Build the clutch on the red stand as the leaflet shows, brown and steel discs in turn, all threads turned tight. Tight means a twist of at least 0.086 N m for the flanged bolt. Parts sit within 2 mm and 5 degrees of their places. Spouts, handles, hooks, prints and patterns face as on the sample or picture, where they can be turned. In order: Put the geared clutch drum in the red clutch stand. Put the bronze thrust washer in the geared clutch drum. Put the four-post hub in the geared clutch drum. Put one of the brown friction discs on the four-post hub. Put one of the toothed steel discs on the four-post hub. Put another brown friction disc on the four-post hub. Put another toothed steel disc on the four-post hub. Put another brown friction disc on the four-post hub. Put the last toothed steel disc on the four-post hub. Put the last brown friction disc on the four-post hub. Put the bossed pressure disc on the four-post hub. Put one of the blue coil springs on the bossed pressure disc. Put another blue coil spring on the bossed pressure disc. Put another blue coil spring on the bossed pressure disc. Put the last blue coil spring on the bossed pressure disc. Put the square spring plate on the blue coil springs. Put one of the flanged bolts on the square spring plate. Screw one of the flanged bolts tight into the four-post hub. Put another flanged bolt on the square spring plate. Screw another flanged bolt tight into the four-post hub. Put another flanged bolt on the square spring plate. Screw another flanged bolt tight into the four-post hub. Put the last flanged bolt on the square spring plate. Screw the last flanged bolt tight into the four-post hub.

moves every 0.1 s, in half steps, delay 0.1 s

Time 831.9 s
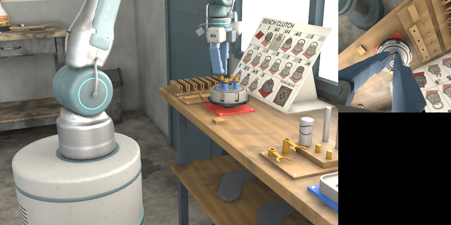C519 R541585600501600500532499595013e471480548

R504498500500378500500
R503498501500378500500
R503498501500378500500
R501498502500380500500
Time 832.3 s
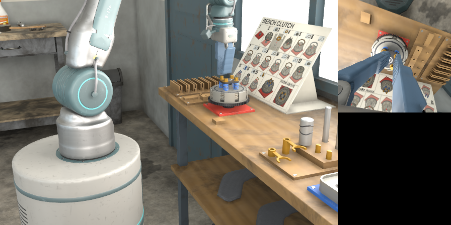C519 R542585600501600501448499585013e472480548

R501498502500380500500
R499498503500378500500
R499498503501378502500
R497498504501378502500
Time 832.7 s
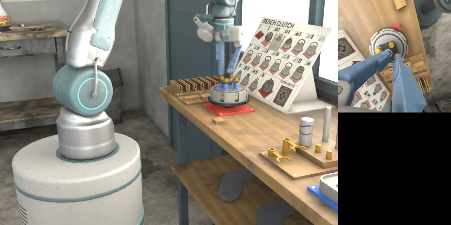C519 R542585601499600502401499516013e473481549

R497498504500380500500
R495498503500380500500
R495498503500378500500
R496504500500378500500
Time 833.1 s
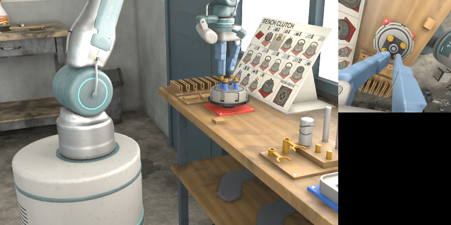C519 R542585602498600501424499436013e474481550

R496510500502394499500
R497510499500476500500
R501506497500564500500
R503506496500612500500
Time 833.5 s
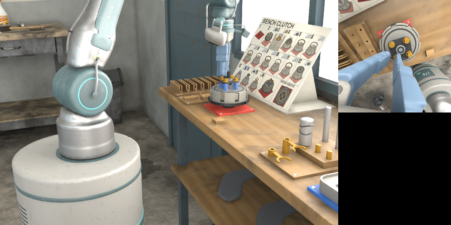C519 R542586602498600500458499409013e474481550

R502506495500622500500
R502506495500624500500
R502506495500624500500
R501506493500624500500
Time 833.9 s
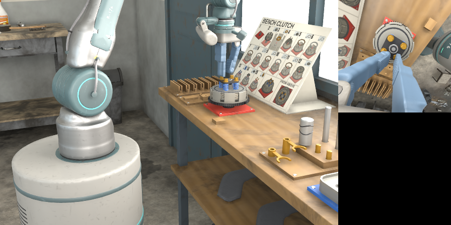C519 R542586601498600502404499471013e474481550

R501506493499624498500
R499506494499624498500
R499506494500624500500
R499506494500624500500
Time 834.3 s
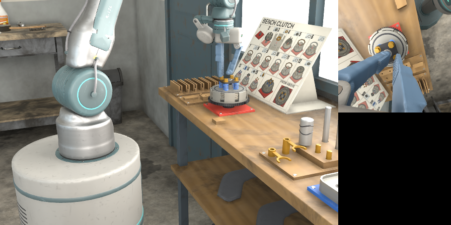C519 R542586601500600502416499554013e473481549

R497506495500624500500
R497506495499624498500
R496504495499626498500
R496504495499626498500
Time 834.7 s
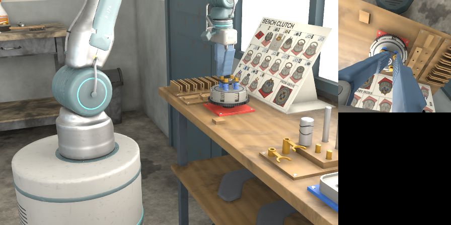C519 R541586600501600501487499599013e472480549

R496504497500624500500
R495504498500624500500
R495506498500624500500
R496506500500624500500
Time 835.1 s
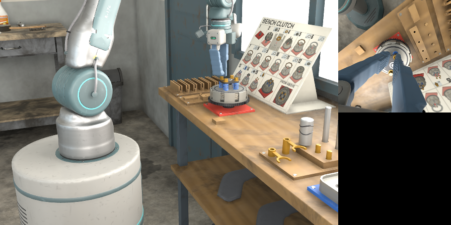C519 R540586600501600500567499574013e471480549

R497506499498624501500
R498506501498624501500
R498506501498624501500
R500506500500624500500
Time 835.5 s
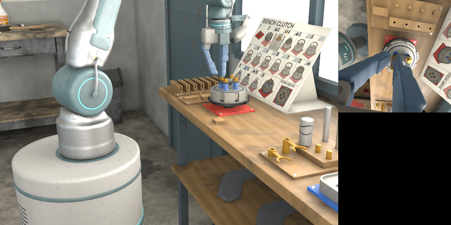C519 R540586601500600499600500497013e472481550

R500506500500616500500
R500506500500576500500
R499506498500534500500
hold
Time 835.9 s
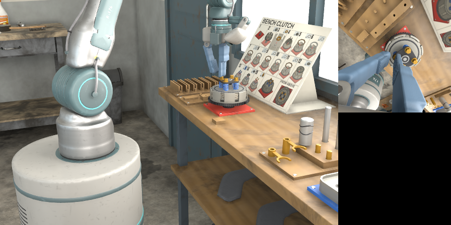C519 R540586602499600499578500437013e473481550

hold
R497496495499452503500
R497490493499404503500
R497488493500382500500
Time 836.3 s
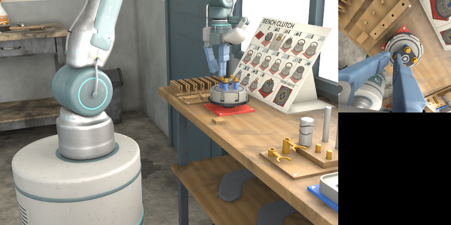C519 R540586601499600498589500454013e473481550

R497490493502380499500
R499494494502380499500
R502498495500380500500
R502498495499380498500
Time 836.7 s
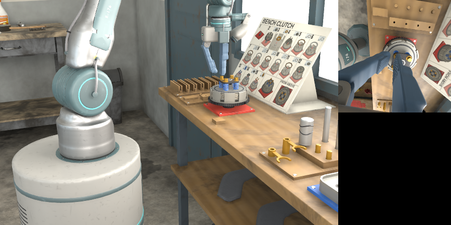C519 R540585600501600499593500536013e471480549

R502498495500380500500
R503498496500380500500
R504498498500380500500
R504498498500378500500
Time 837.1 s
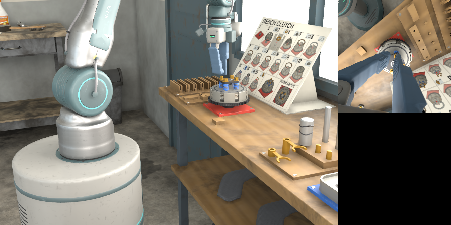C519 R541585600501600500534500594013e471480548

R504498498501378502500
R504498500501380502500
R503498501500380500500
R501498502500380500500
